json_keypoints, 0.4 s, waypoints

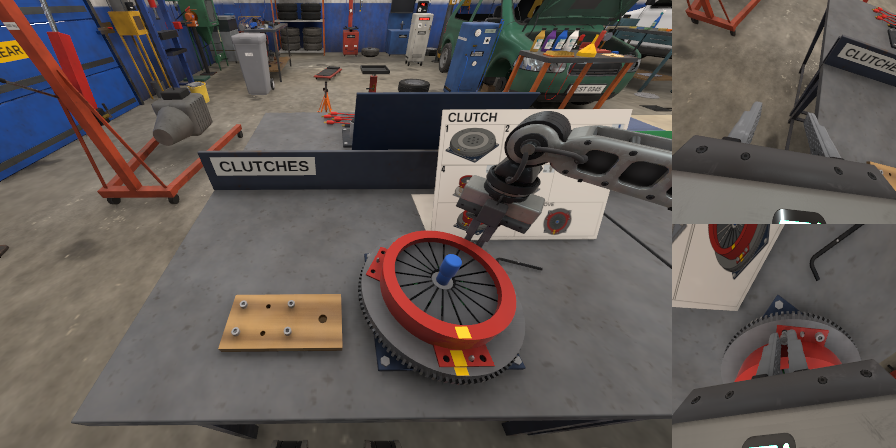R 433 -277 92, 0 0 -100, -64 -77 0, 11. L 344 531 228, 76 6 -64, 8 -100 0, 60. Base. Head 0 44. Camera 122 0 440, 72 0 -70, 0 -100 0
{"right": {"points": [433.8, -276.9, 212.3, 443.5, -264.8, 92.3, 423.4, -288.9, 92.3]}, "left": {"points": [252.5, 523.2, 305.3, 347.3, 491.0, 228.0, 340.6, 570.6, 228.0]}, "base": [0.0, 0.0, 0.000], "head": [0.000, 0.769]}

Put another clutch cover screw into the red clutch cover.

{"right": {"points": [433.6, -277.3, 201.9, 439.7, -269.5, 81.9, 426.9, -284.9, 81.9]}, "left": {"points": [252.5, 523.2, 305.3, 347.3, 491.1, 228.0, 340.6, 570.6, 228.0]}, "head": [0.002, 0.769]}
